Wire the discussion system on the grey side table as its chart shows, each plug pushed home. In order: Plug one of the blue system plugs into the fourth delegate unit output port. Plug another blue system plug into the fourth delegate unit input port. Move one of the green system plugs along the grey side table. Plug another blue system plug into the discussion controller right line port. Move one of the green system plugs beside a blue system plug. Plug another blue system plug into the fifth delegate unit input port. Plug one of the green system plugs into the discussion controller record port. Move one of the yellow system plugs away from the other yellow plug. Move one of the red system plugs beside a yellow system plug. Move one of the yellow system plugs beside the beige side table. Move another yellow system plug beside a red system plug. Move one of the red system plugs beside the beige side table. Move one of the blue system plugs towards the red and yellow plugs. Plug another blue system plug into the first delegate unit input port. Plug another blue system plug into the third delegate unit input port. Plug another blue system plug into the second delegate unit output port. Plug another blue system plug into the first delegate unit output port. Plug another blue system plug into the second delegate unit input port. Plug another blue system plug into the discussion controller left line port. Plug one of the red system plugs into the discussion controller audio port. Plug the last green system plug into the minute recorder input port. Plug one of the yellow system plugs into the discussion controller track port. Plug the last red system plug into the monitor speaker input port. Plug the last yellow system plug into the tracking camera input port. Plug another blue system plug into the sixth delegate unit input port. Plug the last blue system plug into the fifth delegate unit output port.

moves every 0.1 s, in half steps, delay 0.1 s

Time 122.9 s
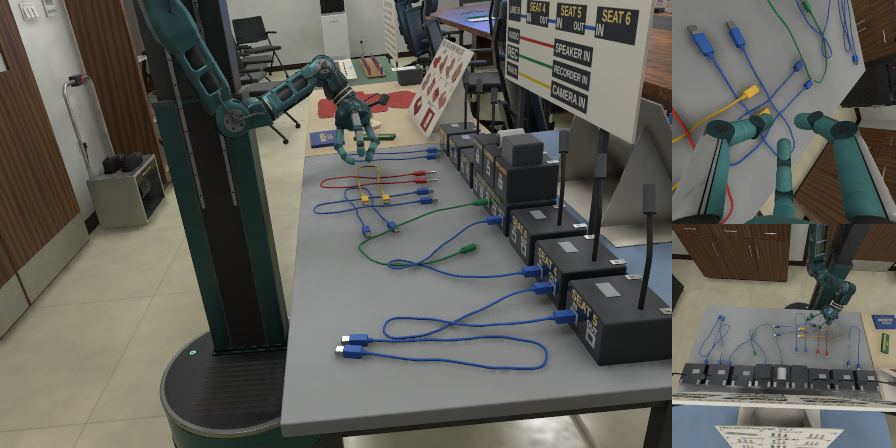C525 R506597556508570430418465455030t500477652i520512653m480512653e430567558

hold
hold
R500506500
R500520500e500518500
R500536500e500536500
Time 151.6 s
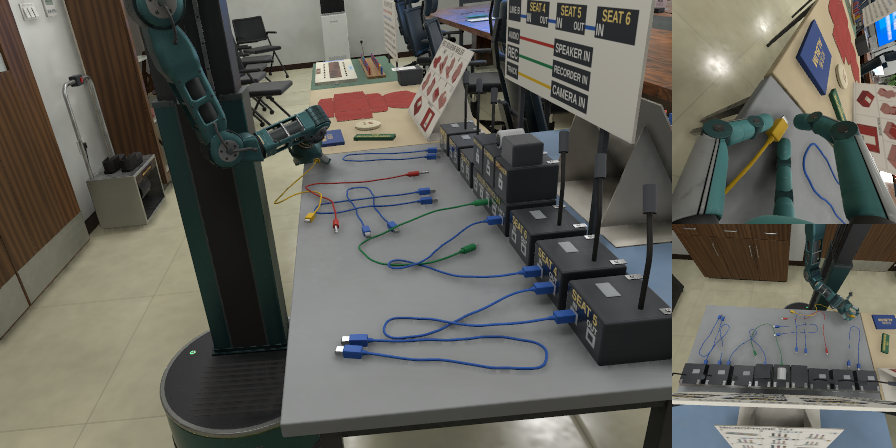C525 R474620637518554582591458507028t500476651i519511652m481511652e423584556

R500492500t500511497i487492493m514492493
R502470499t500496502i508504503m493504503
R503454492498506501500t500494503m490506504
R504452482498518501500t500494503m489506504
R503468485t500498501i505503502m496502502
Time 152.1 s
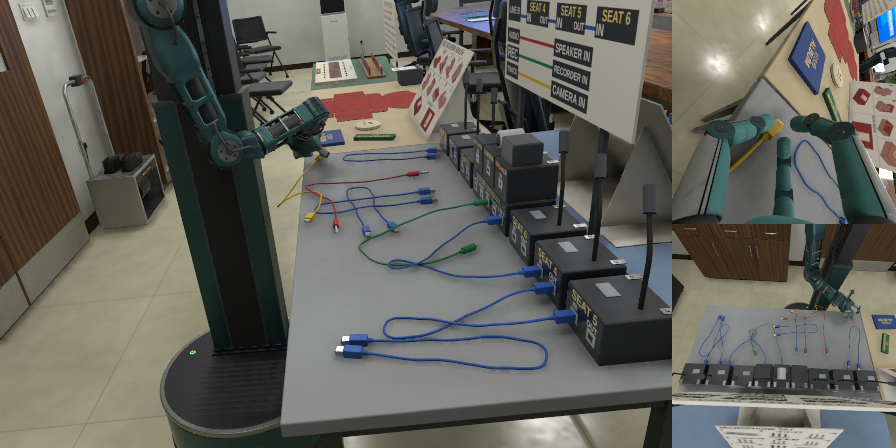C525 R474614636521555581591459504027t500477653i517510651m481511652e423584556

R500490496501504502500m501500500
Rt500501499
hold
hold
hold
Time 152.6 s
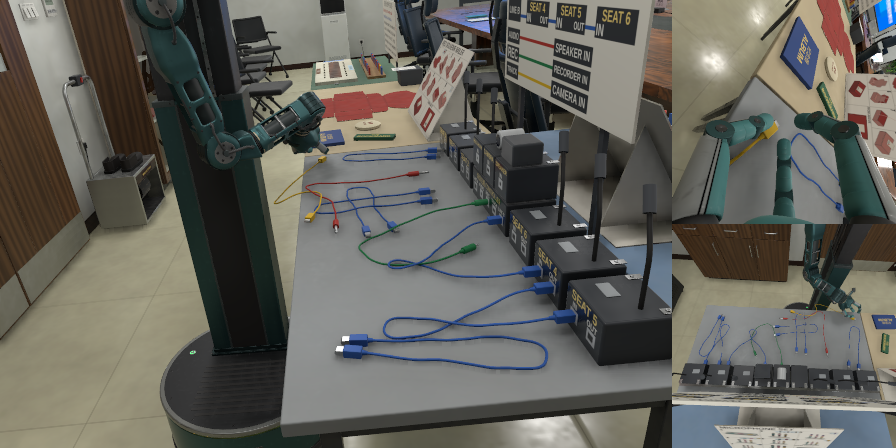C525 R475611634524555580592460500030t500476652i520512652m480512653e421584555

hold
hold
R502492490498508501500
R503482480496518502500
R505478470497524504500
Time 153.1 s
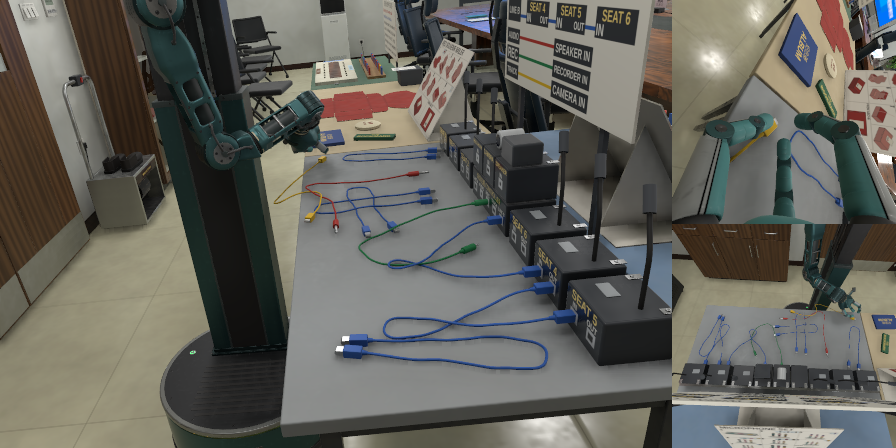C525 R475610633527556578592460497030t500477652i520512652m480512653e421584554

R505478466496528505500
R506482461496534505500
R508486460496536505500
R506488459497536506500
R506490459495536507500
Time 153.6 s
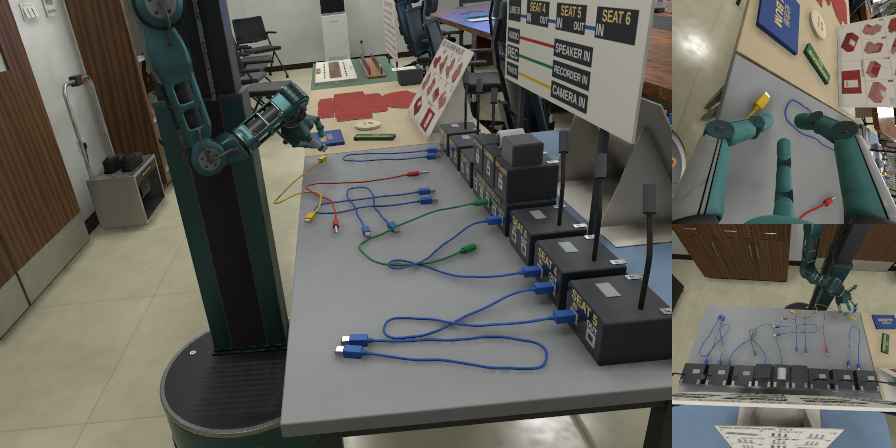C525 R477605622546561564589464471030t500477652i520512652m480512653e413586549

R506492456495536507500
R506494456497536506500
R506496459496536505500
R507496458496536505500
R505498457497536506500
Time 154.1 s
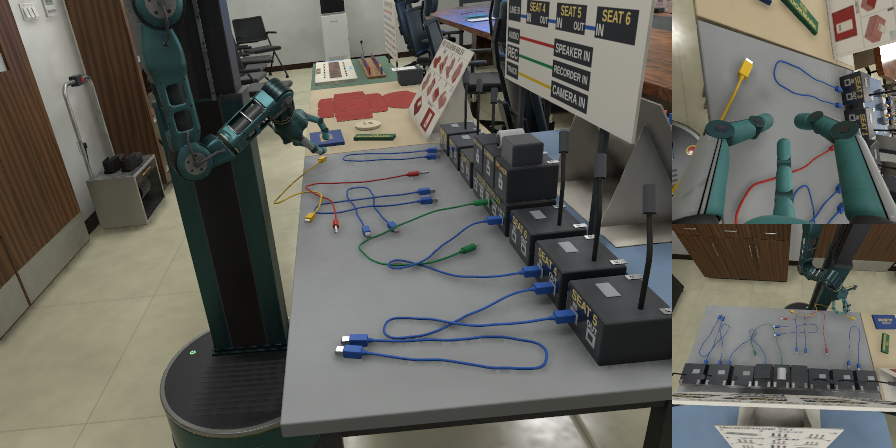C525 R479604610561567543576467444030t500476652i520512652m480512653e406586545

R505498457497536506500
R505498457497536506500
R506498456497536506500
R506500456497536506500
R506500456497538504500
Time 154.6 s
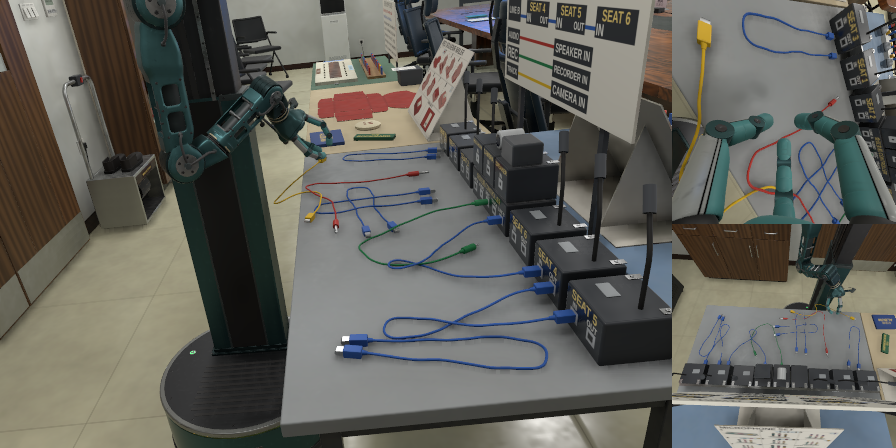C525 R481603597567572519555469422030t500476652i520512652m480512653e402586543

R505500457497538504500
R505498457498536505500
R504500455498536505500
R504502455497536504500
R502500456497536504500
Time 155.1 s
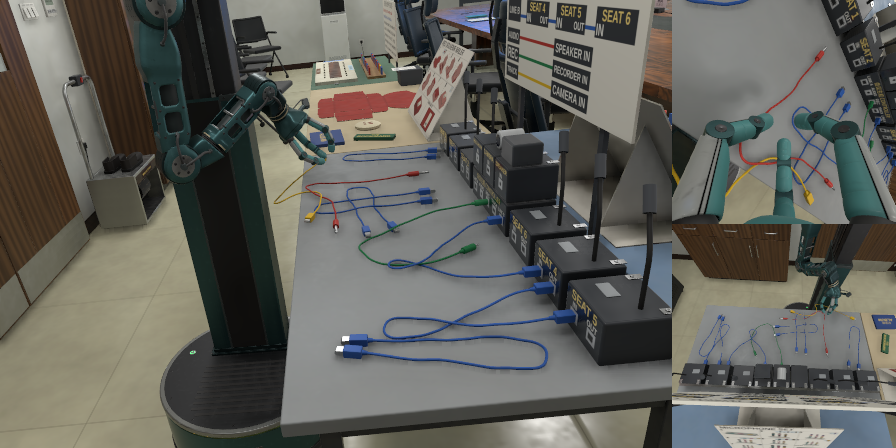C525 R483603584565575494526470408030t500476652i520512652m480512653e400586541

R502500456497538504500
R500500457497538504500
R498502458499536503500
R497502456499536503500
R496502457498538501500
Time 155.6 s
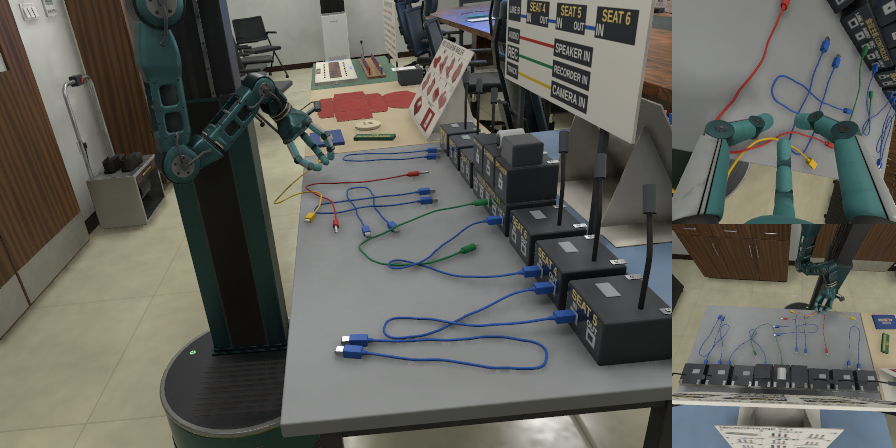C525 R482604571556577471493469405030t500476652i520512652m480512653e399586541

R494502458498538501500
R494504458498536501500
R494504458497536499500
R492504459497538499500
R490504460497538499500
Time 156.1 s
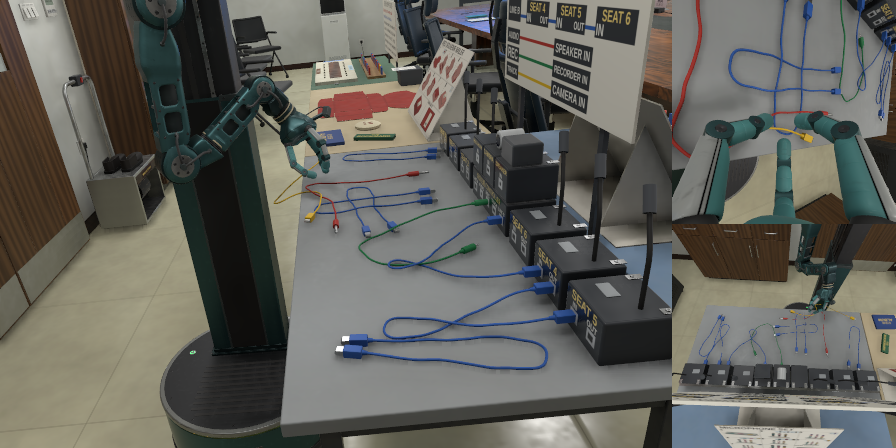C525 R480605559542577452461468414030t500476652i520512652m480512653e399586541

R490506460497536499500
R489508461497536499500
R489510461497538499500
R489512461497538499500
R489514461497536499500
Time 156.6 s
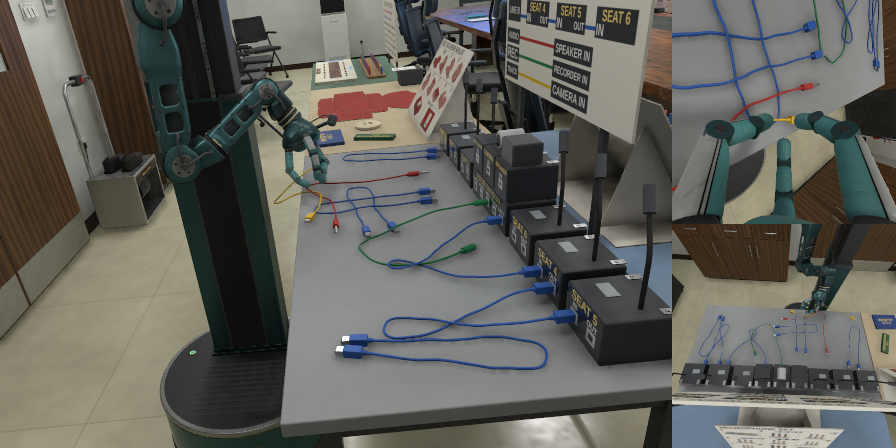C525 R477607547523576439433467434030t500476652i520512652m480512653e400586542

R490518463497532499500
R490520467497530499500
R491518473499524498500
R494516480499518498500
R497510490
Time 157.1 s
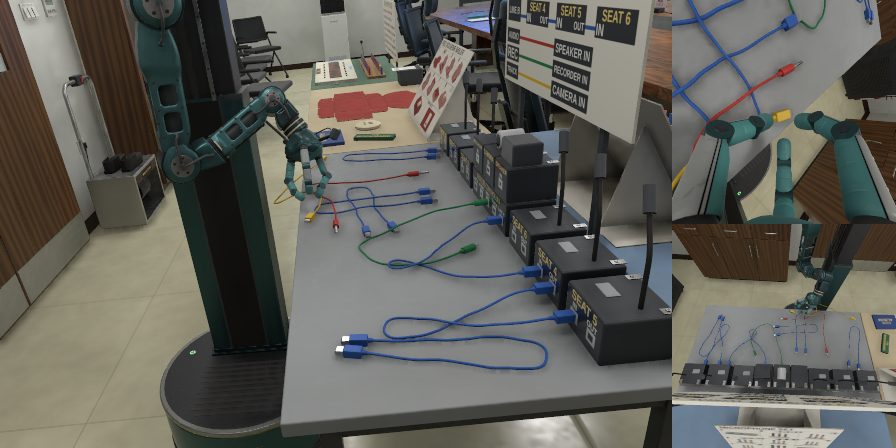C525 R474612538505575434417467455030t500476652i520512652m480512653e400586542

hold
R500500500
R500500500500500500500
R500500500500502500500
R500500496500506500500
R502500490498512501500
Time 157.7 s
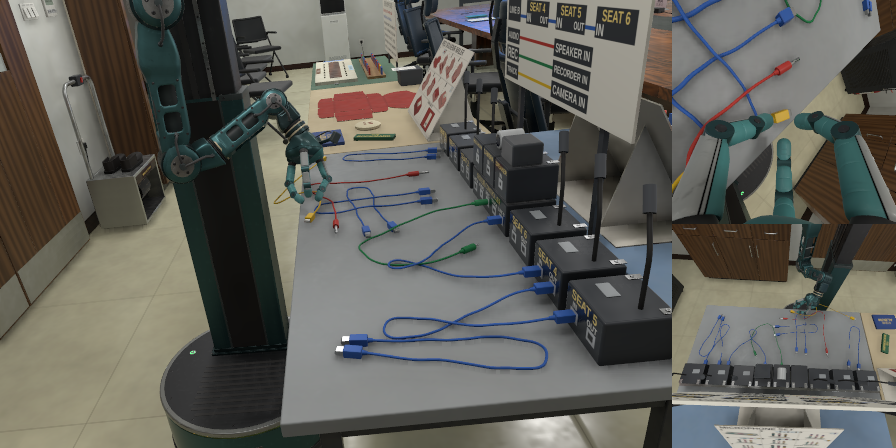C525 R473613537503574433415467459030t500476652i520512652m480512653e400586543

R502502487498516501500
R502504487497520499500
R500504487497522499500
R502506486498524501500
R502510487498524501500
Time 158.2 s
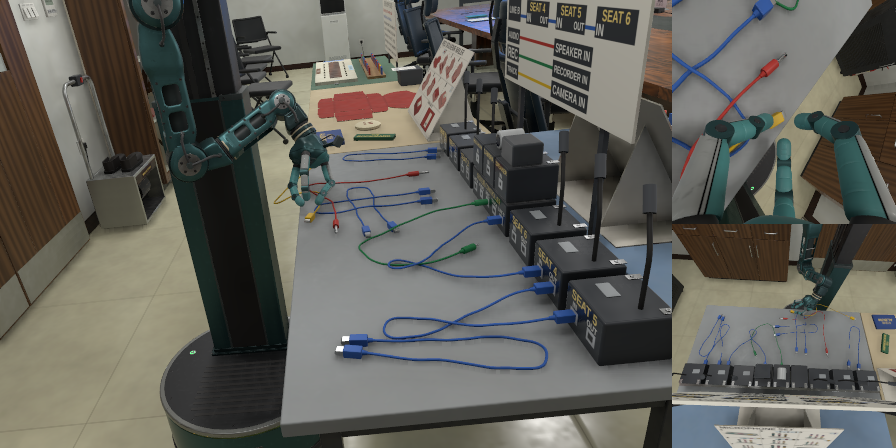C525 R473613534491573433409466475030t500476652i520512652m480512653e404586544

R501510488497522499500
R500510491497520499500
R501510493498518501500
R501516493498512501500
R499522494
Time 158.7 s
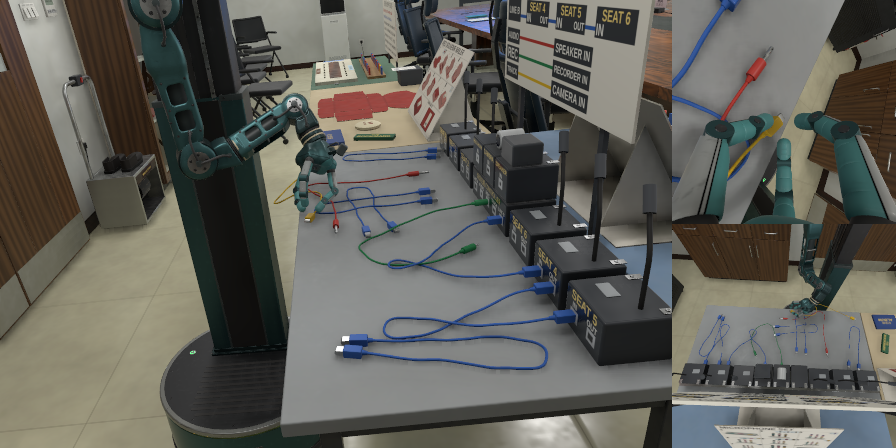C525 R473616531477572434407465494030t500476652i520512652m480512653e410586547

R498520496
R498516496t500503500i498499500m503498500
R499510498t500508500i493496500m505497500
R500506500t500510500i491495500
Rt500504500i496497500m505497500
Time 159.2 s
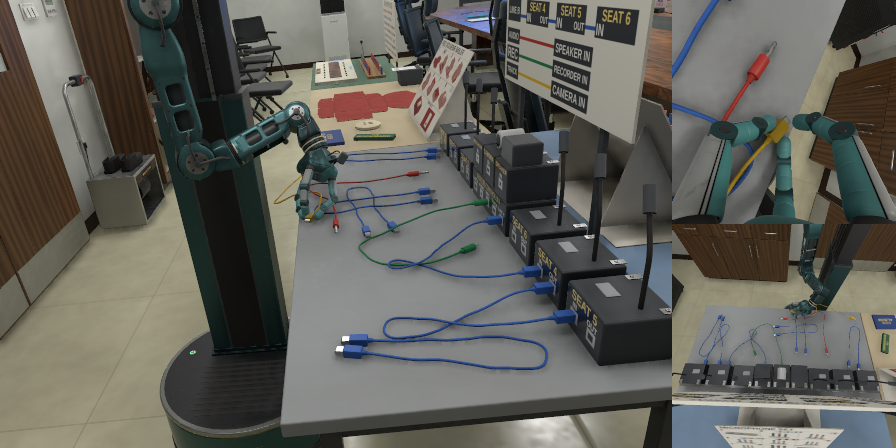C525 R473621530477572434406465495021t500482652i516509653m483510653e409586546

R500504500m502499500
Rt500510495i488493493m515492492
Rt500520488i476486482m526485482
Rt500526484i472484477m532482475
Ri480488483
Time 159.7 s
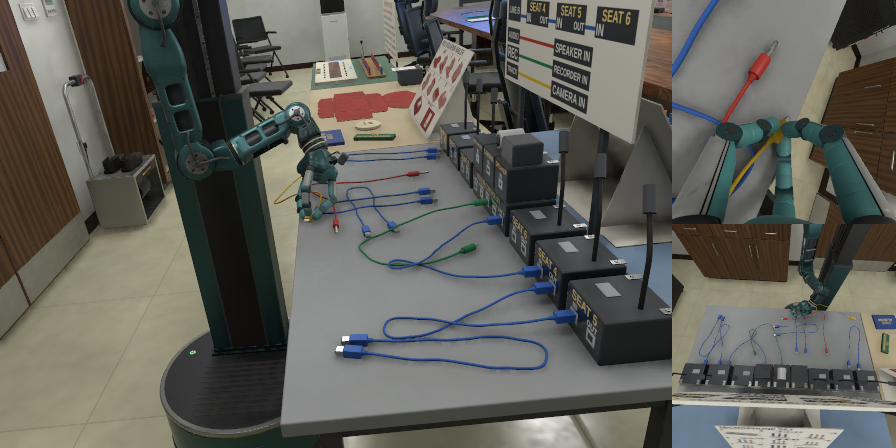C525 R473621530477571434406465495007t500486651i504502646m486508652e409586546

Rt500526483i482490486m533481473
Ri484490488m533481472
Ri485491489m533480472
hold
R499500498i486492491m533480472
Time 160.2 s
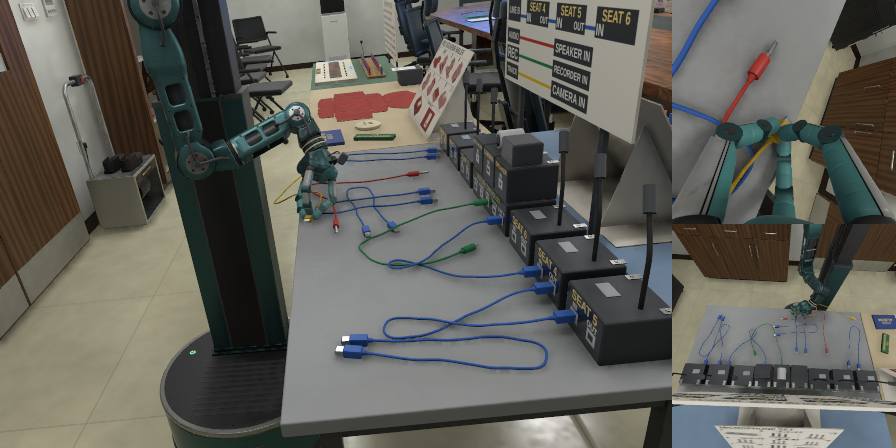C525 R473621530477571434406465495004t500486651i501501644m486508652e409586546

R502494495502496499500t500527482m533479471
R501486488502490499500i487492492m533479471
R501476481500484500500t500524485i491495495m529481476
R504472473500480500500t499519489i497498500m524483482
R506474461500476500500t499519489i498498500m524483482
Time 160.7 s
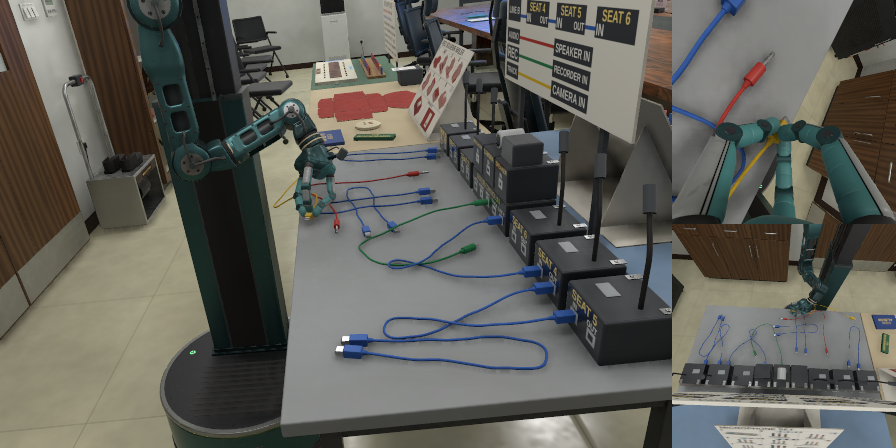C525 R474617527483572433407465486004t500486651i501500644m486508652e406586545

R511480443500474500500t499519489m523483482
R513486421500474500500t499519489i499499500m523482482
R515492407500476500500t499520488i498498500m524482481
R511498404500484500500t499522486i495497498m526480478
R508504408499490498500t499525484i491495495m529478474
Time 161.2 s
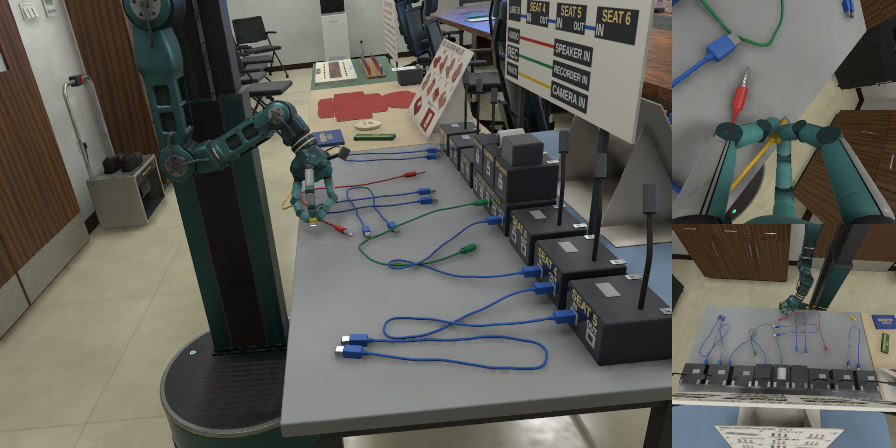C525 R477613507498573431413465465005t500486651i501501645m486508652e400586546

R505508419499492498500t499526483i490494493m530477472
R501514432t499526482m530477472
R499520451t499526483i491495495m530477473
R499524467498498501500t499520487i499499500m523480480
R499524485t499520488i500499501m523480481
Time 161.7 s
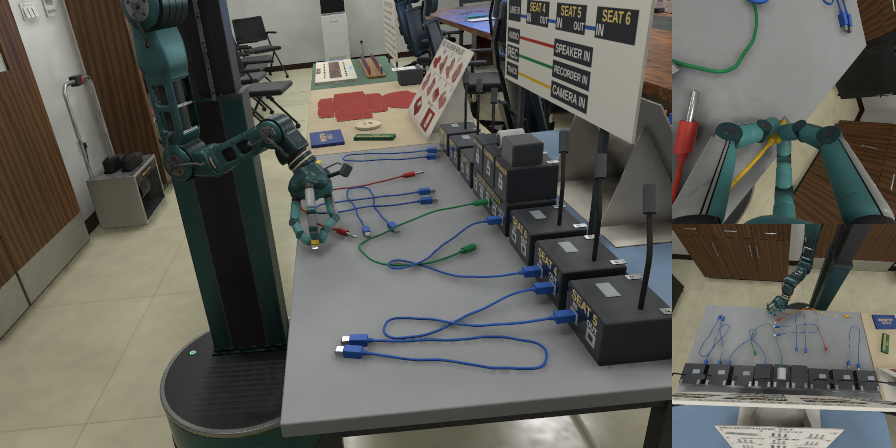C525 R478617488502573431414466462004t500486651i501501645m486508652e403586547

R499520498t499520488i500500501m523480480
R501512502t499521488i500499501m524480480
Rt499521487i499499500m524479479
R500502500t499523486i495497498m526478477
Rt499521487i497498499m524479479
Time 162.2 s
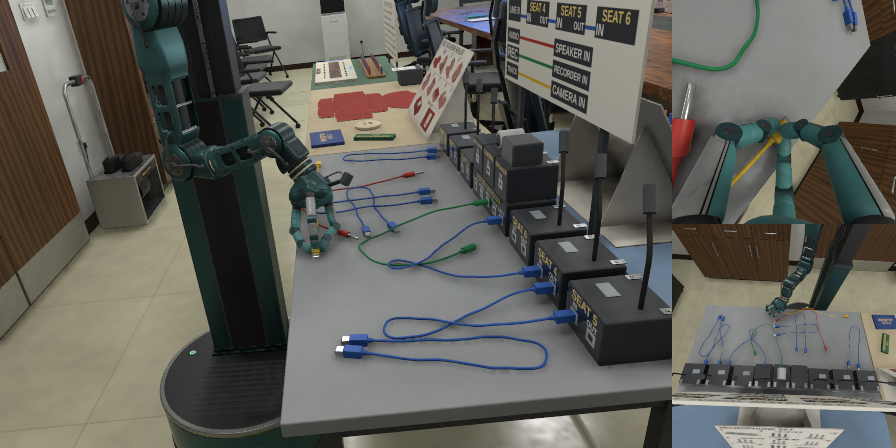C525 R478621487502572431415465461006t500486651i503502647m486508652e403586547

Rt499522487i497497499m524479479
Rt499524484i493496496m527477475
Rt499517490i495497497m520485485
Rt500504498i499499499m505496497
Rt500499500i501500500m499500500
Rt500499500i502501500m499501500
Rt500499500i503502501m499501500
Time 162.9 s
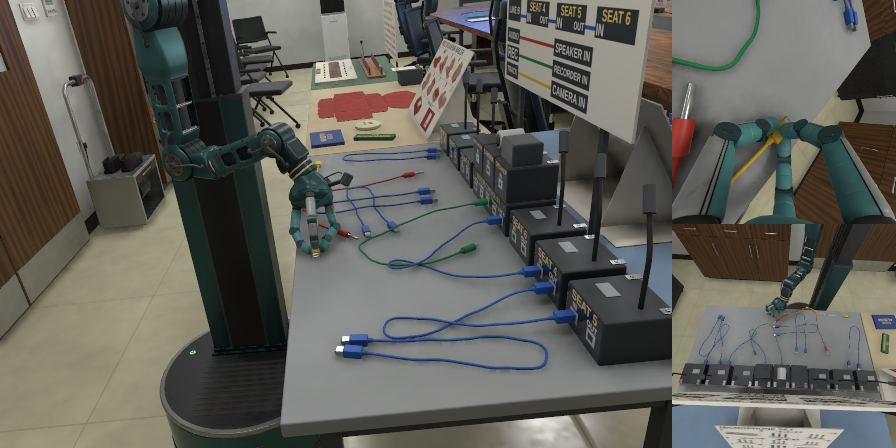C525 R478621487502572431415465461009t500484652i503502646m484509652e403586547

Rt500498500i503502501m499501500
Rt500494500i509505503m496502500
Rt500493500i511506504m495503500
Rt500492501i511506504
Rt500493501i508504503
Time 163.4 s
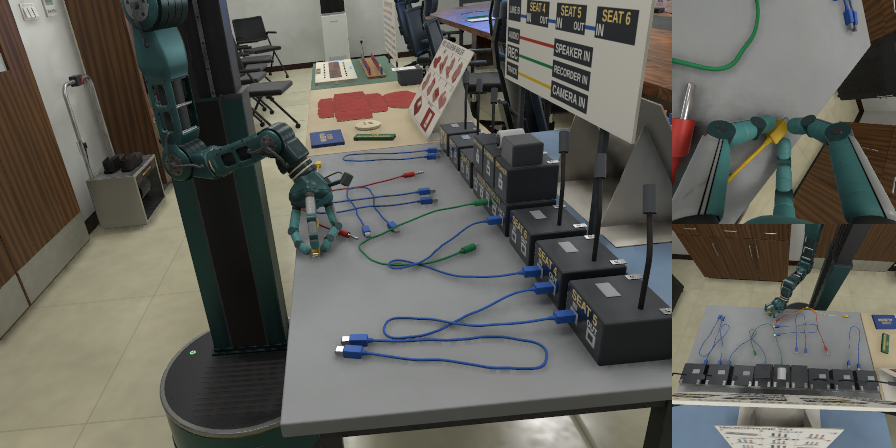C525 R478621487502572431415465461023t500479651i513508650m481511652e403586547

hold
Rt500494502i503502501
Rt500499501i498499499m503499499
Rt500505499i491495496m510494496
Rt500511496i484491492m516491492
R500496500t500499501i504502501m497502501
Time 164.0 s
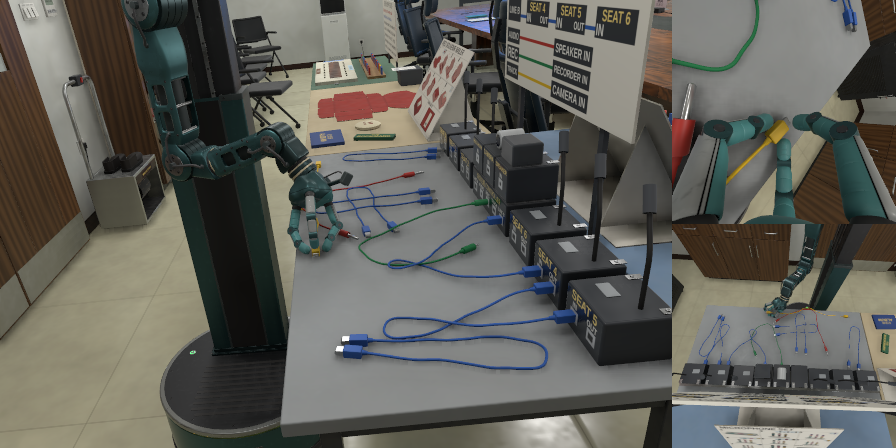C525 R478620487502572431415465461025t500477651i516509651m482510651e403586547

R500478500i509505504m492505504
R503460505500496500500t500495503m491505505
R511454521499486498500t500498501m496502502
R520456539499478498500m499500500
R527462551496470497500t500501499
